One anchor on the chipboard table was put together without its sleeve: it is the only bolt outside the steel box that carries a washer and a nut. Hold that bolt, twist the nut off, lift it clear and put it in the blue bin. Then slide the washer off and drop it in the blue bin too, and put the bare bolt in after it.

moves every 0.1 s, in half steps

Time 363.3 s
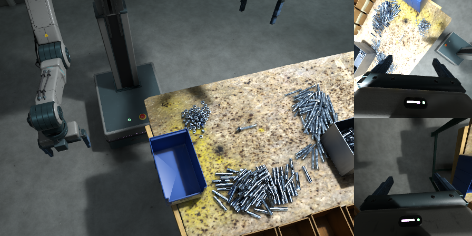C561 R415732351500600500596500527110e392711433 L570682452487593466426514566110e581611559

R496498502 L498496503
R497502500 L498500503
R499512502e501512498 L498512503e499508494
R499528502e501528498 L498528503e498524496
R499546502e501546498 L498546503e499542494
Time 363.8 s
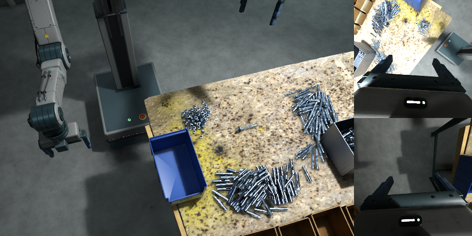C561 R415733351500600500596500527110e392712433 L570683452487593466426514566110e581613559

R499562502e500556500 L498560503e499552494
R497568500e500560500 L496568502e500558493
R496568502e500560500 L495566504e500558493
R496560502e500558500 L495560504e499554494
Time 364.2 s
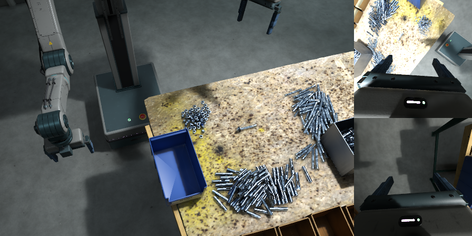C561 R415743351500600500596500527110e392722433 L570693451487593466426514566110e582623559

R496554502e501556498 L496554505e498550496
R498552503e501556498 L496552505e498550496
R498554503e501556498 L498554503e498550496
R499556502e501556498 L498554503e499550494
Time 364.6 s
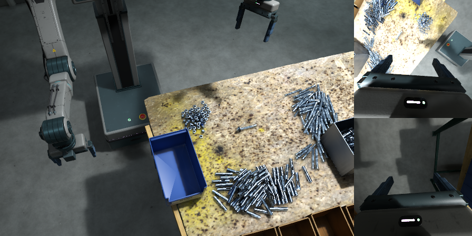C561 R415753351500600500596500527110e392731433 L570704452487593466426514566110e582632559

R499554502e502554497 L498552503e498548496
R497544500e502550494 L498542503e495542496
R497526500e502534494 L498526503
hold
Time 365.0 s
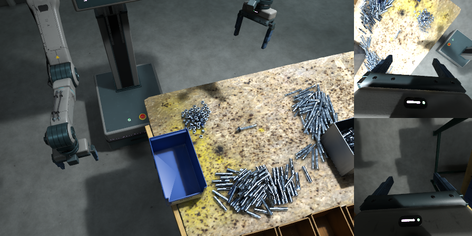C561 R415761351500600500596500527110e392740433 L570711452487593466426513566110e581640559

hold
hold
R498500503
hold
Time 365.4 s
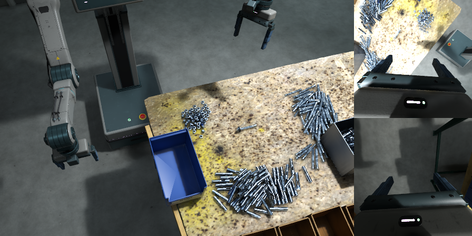C561 R415762351500600500596500527110e392741432 L570712452487593466426514566110e581641559

hold
L497494488489498504460
L498490469477498511460
L500482446459496519460
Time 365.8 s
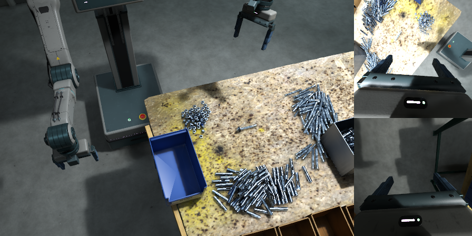C561 R415762351500600500596500527110e392741433 L570711450485591462426515565110e582643560

L506474428444494526500
L512464417433490530460
L521456411427486531478
L528448411426482530500e515632513
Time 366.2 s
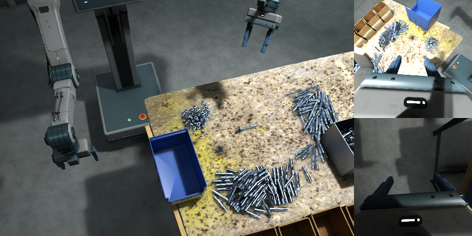C561 R415762352500600500596500527110e392741433 L571707437474571435420522556063e585661563

L536442417424478529500e508620506
L545438426424474529500
L556436434424472529500
L566440444427468528500
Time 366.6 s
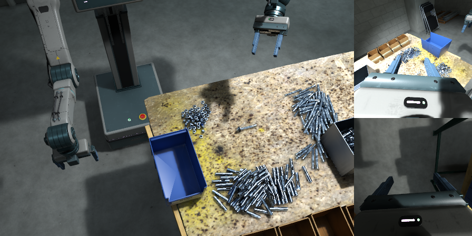C561 R415762351500600500596500527110e392740433 L578698423475535410410526535063e586681564

L576444451430464528500
L582450459433460530500
R497498500 L582458466436458530500
L567470477452464524500
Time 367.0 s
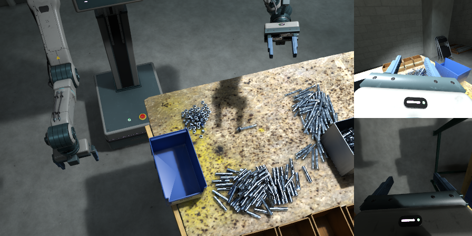C561 R415762352500600500596500527110e392740433 L589691416489501401403520511063e582706559

L548482488467472518500
L532490497479480512500
L526494499483484510500
L524496501486486509500
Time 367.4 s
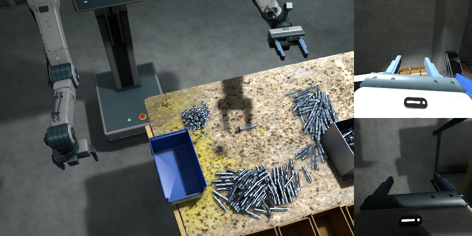C561 R415762351500600500596500527110e392740433 L598688413506481402401509492063e579717555

L523496499486488509500
L522494501487488508500
L520494500487488508500
L536500499481478513500
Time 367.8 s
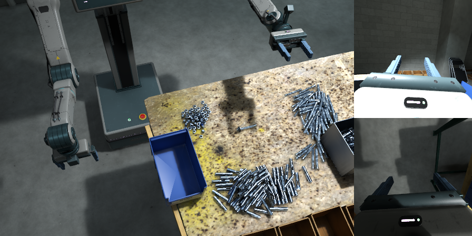C561 R415762351500600500596500527110e392740433 L602688413514475404401503485063e577722552

L558512495472464524500
L576528494467452535500
L582546493466444542500
L578568492471440546500
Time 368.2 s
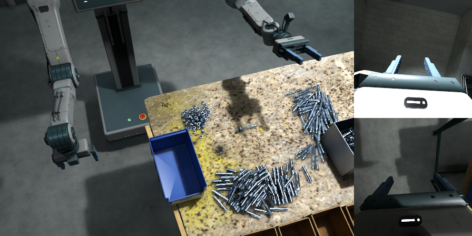C561 R415762351500600500596500527110e392740433 L612691411539464415408484465063e569735543

L566584491476438549500
L548600488482438554500
L529616484490440557500
L507630478498442560500
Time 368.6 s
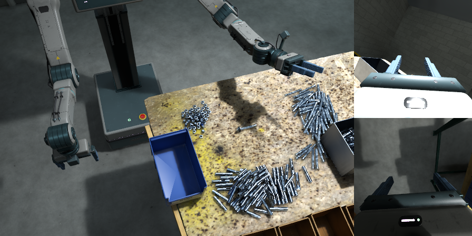C561 R415762351500600500596500527110e392740433 L622704410569470434429459443063e556749526

L483638473505446564500
L459638468513450564500
L439636465517456565500
L418626462523464564500
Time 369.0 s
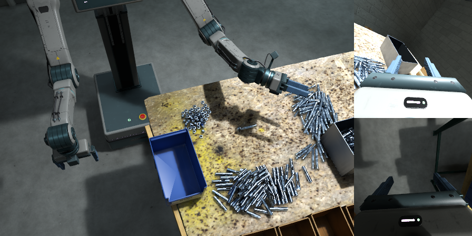C561 R415762351500600500596500527110e392740433 L620726405591499458465443426063e540756507

L401616462527470562500
L388604463529476561500
L377592464533480559500
L368580467536484559500
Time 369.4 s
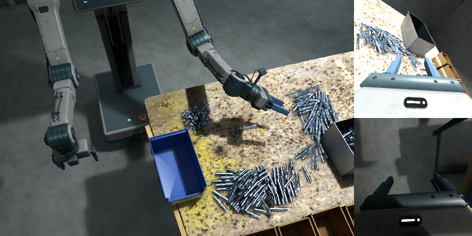C561 R415762351500600500596500527110e392740433 L602747399589539478500451413063e525756492

L360566471539488558500
L354550479543490559500
L349536489548492560500
L366538500546494556500
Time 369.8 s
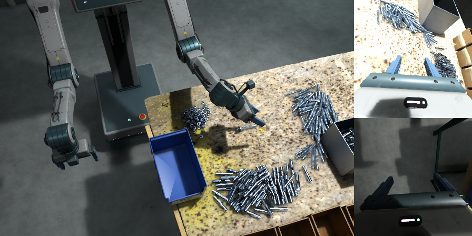C561 R415762351500600500596500527110e392740433 L580757395573568496518476405063e514751478

L397550509542496548500
L438562514530498534500
L476566512517498520500
L497552510
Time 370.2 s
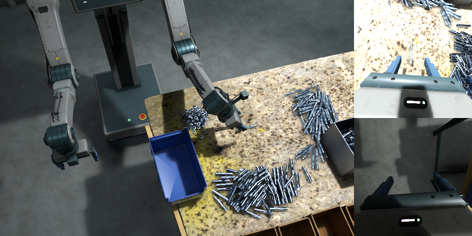C561 R415762351500600500596500527110e392740433 L567766396557581512522499403063e510748473

L504530508
hold
L500502503
hold
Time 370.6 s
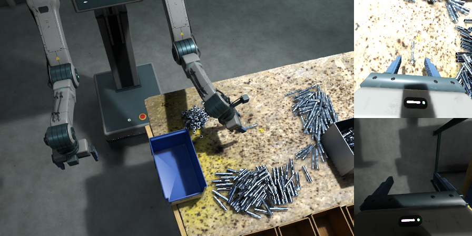C561 R415762351500600500596500527110e392740433 L568770397556582513523500403063e511748474

hold
hold
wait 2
L499494504
hold
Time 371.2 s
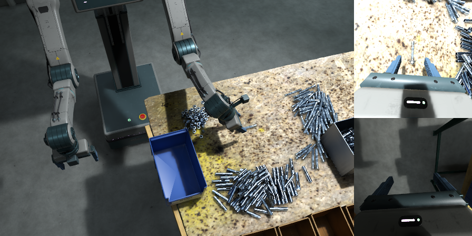C561 R415762351500600500596500527110e392740433 L568770397556582513523500403063e511748474

hold
hold
L500498503500500500480
L509510504500498500500
L520524507500494500500
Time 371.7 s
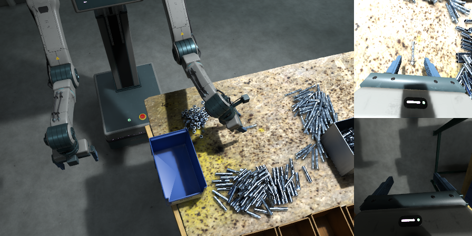C561 R415762351500600500596500527110e392740433 L568770397556582513523500403061e511748474

L527538510500492500500
L530544510499492502500
L526546509499494502500
L517542507
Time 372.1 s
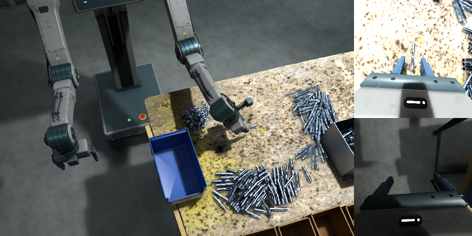C561 R415762351500600500596500527110e392740433 L573778398555582516527500404043e514748475

L511538506
L506534505
L504524505
hold
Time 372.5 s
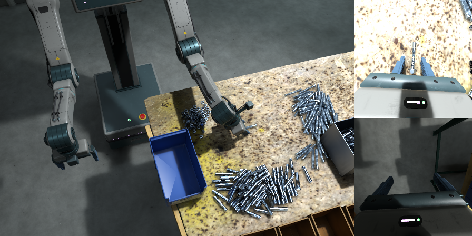C561 R415762351500600500596500527110e392740433 L574783399555582516528500404043e515748476

hold
L499498502500500500460
L499496502500500500460
L499496502500500500460
hold
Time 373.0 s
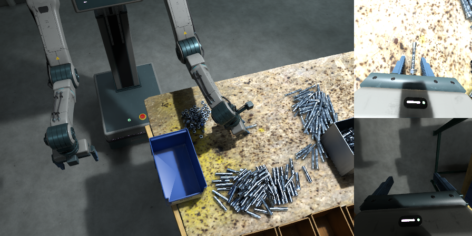C561 R415762351500600500596500527110e392740433 L574784399555582516528500404032e515749476

L499496502500500500468
hold
hold
hold
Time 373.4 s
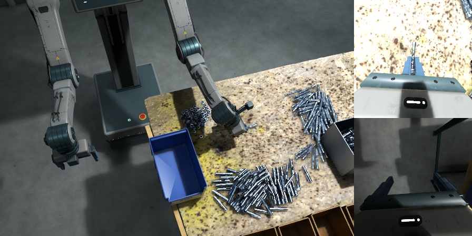C561 R415762351500600500596500527110e392740433 L574784399555582516528500404008e515748476

hold
hold
hold
L499474502
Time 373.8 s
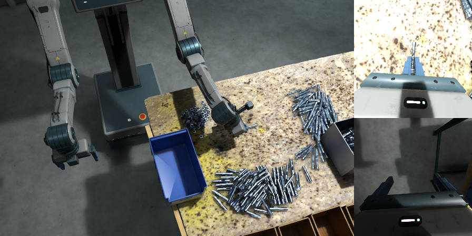C561 R415762351500600500596500527110e392740433 L574784399555582516528500404008e515748476

L499448502
L497412498496496499500
L489386492492492501500
L472380477479478505500
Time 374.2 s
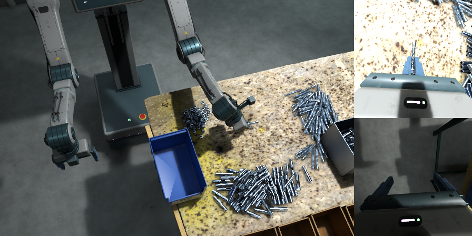C561 R415762351500600500596500527110e392740433 L574773398554583515529499404008e516747474

L455386460465466507500
L440402446453454510500
L432414437447446511500
L424422434445442517500
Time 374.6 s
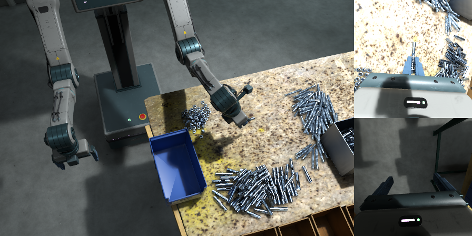C561 R415762351500600500596500527110e392740433 L566757391548588508549481415008e514741468

L420424434446440520500
L417424434446438522500
L416422436449438525500
L413420436450438528500
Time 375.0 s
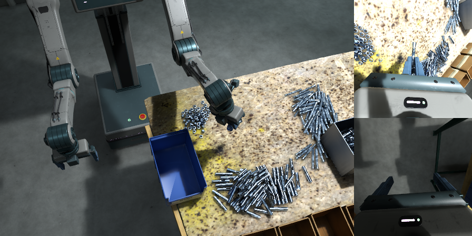C561 R415762351500600500596500527110e392740433 L555747381538592497574468440008e510734461

L412418438450438530500
L409418438452438534500
R502494501498502499460 L407416441456438537500
R511480498498510493460 L404416444458438541500
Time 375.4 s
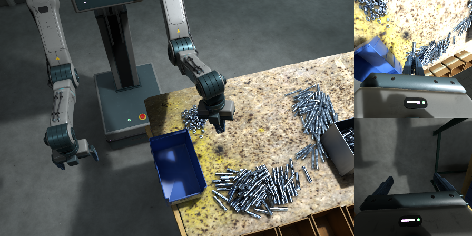C561 R415762351500600500596500527110e392740433 L539733370523595481595473482008e506728456

R525460493495522486460 L401416449461438543500
R544430488492536477460 L399416455466438547500
R561406485492550467460 L398418460470438550500
R571386485492558460462 L396420466474438553500
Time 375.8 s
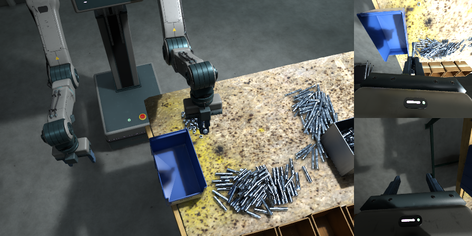C561 R420753349510599495599491511070e393738431 L523720362509594468598498519008e502722451

R574374487494562454500 L395422467477440555500
R574364490497562453500 L395424470480440557500
R572362493501562451500 L395424470481442560500
R571358495505560449500 L397424471484442563500
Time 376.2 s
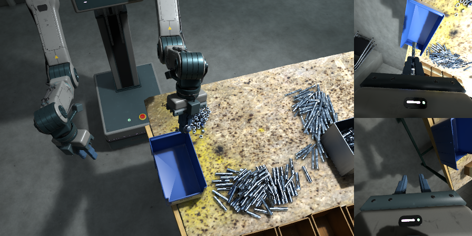C561 R432733347531594485592467478032e395732427 L506709357493590457582530548008e496717448

R566358499506558448500 L399424473485444564500
R562356503509554447500 L402424475490444564500
R557354507512552447500 L402428478491446566500
R554352510516550445500 L404428479495448568500
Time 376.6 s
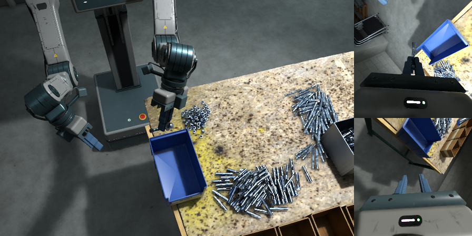C561 R442711346550583476568445451032e396726424 L490697353477582448549556567008e491714447

R551350515519546444500 L407428481497450568500
R547354517520542445500 L410428484499454569500
R540360520522538447500 L417432488503456567500
R533382519519532454500 L430442493505464558500
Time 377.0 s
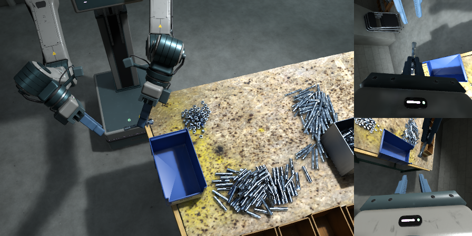C561 R450688348566568469535435432032e398720421 L476687350464571440506567574008e486712446

R523406517516524465500 L446454495504474545500
R513440512509514477500 L467470498501484528500
hold
R504486505
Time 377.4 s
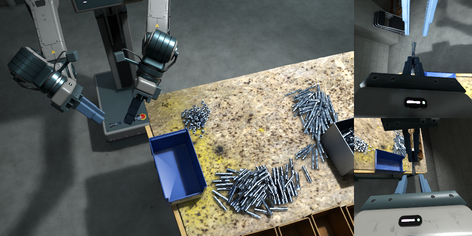C561 R453677350573559466517436425032e398717420 L469681349458565436485564575008e483711445

hold
hold
R500496503500500500500
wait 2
R500498503
L501498506
hold
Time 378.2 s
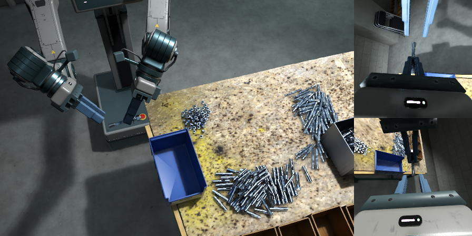C561 R453676349573559466516436425032e398717420 L468681349458564436484564575008e483711445

hold
hold
R518504503 L500496503
R533510502
R548518498
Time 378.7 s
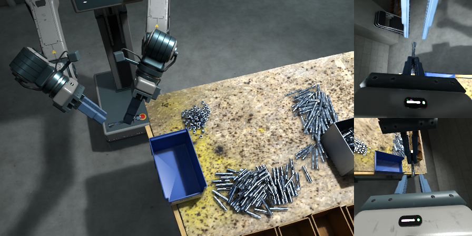C561 R454677349573559466516436425032e400717420 L468681349458564436484564575008e483712445

R552520496
R549522494
R539520494
R524514495
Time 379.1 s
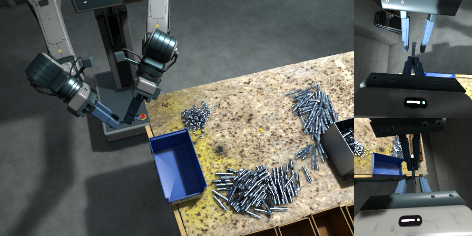C561 R463681348573559466517436425032e405718422 L469681349458564436484564575008e483712445

hold
hold
R500498503500500500468
hold
hold
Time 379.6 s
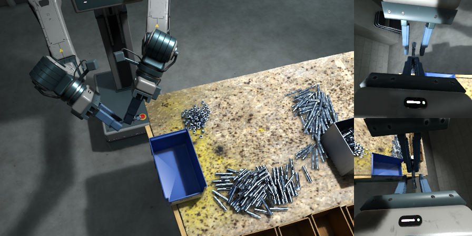C561 R464682347573559466516436425032e406718423 L468681349458564436484564575008e483712445

hold
hold
hold
hold
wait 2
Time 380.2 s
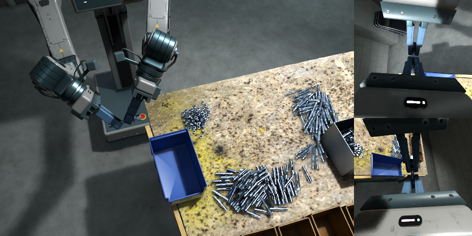C561 R464682347573559466516436425008e406718423 L468681349457564436484564575008e483712445

hold
L500496503499500502528
hold
hold
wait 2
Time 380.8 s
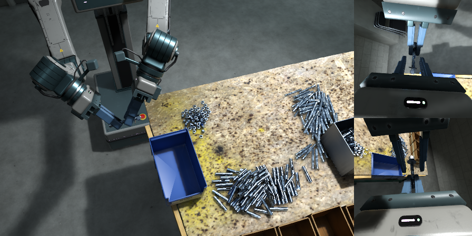C561 R464682347573559466517436425008e406718423 L469681349457564436484564575036e483712445

hold
L508492509500502503500
L523482522498508509500
L540472534492518514486
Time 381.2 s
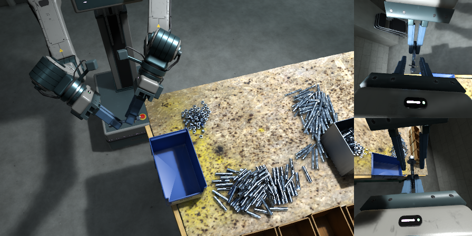C561 R464682347573559466516436425008e406718423 L470680351454563437484564575036e485712446

R502496504 L552464541483532513500
L547468534472544501500
L530478520462552484500
L511490506453554473500
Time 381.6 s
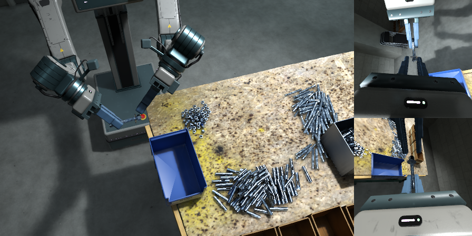C561 R465682347573559466517436425008e406718423 L477676355440554441501575567022e496713447

L499496494449554465500
L494500491446554462500
L494500491443552463500
L498500493441552462500
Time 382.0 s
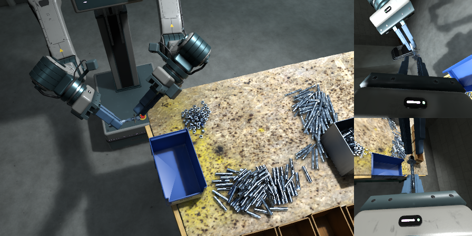C561 R464682347573559466516436425008e406718423 L476676353433549444533587537022e500713447

L499500494438550462500
L499498494437550464500
L496500495437548464500
L498500496436546465500
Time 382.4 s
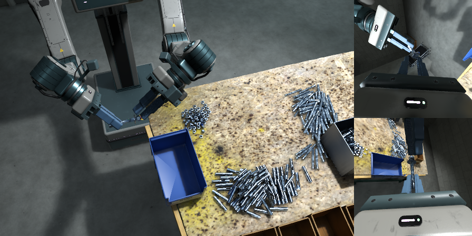C561 R464682347573559465516436425008e406718423 L476676352427544447552585500022e502712447

L498500496433546466500
L499500494433544466500
L498500496430544466500
L500500497429542468500
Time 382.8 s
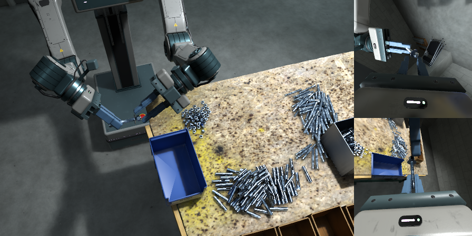C561 R464682347573559466516436425008e406718423 L477677351422539451561567457022e504712447

L500500500429540468500
L503500500428540469500
L504500501428538469500
L506500502427538471500
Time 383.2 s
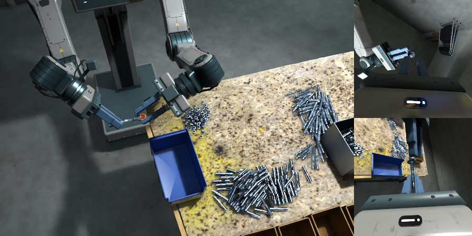C561 R464682347573559466517436425008e406718423 L477677350417532455554528421022e505711447

L505500504426536473500
L506500505425534474500
L506502505425532474500
L509504504423530473500
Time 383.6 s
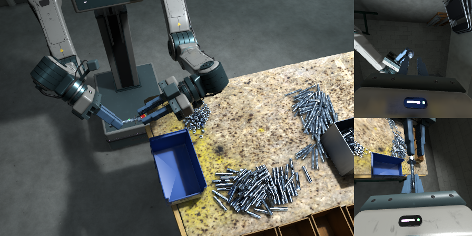C561 R464682347573559466517436425008e406718423 L478677351413527459540491409022e507711448

L508502506422530475500
L508502506421530476500
L510500507419528478500
L510500507419526478500
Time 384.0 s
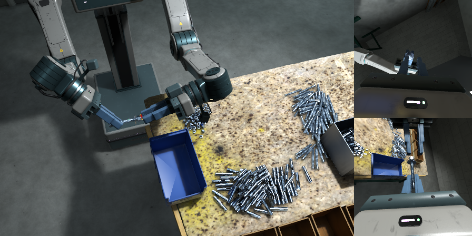C561 R464682347573559466516436425008e406718423 L479678351409521463522449417022e509711448

L510500510418524480500
L510500510420524481500
L512500511419522482500
L513500512419520482500
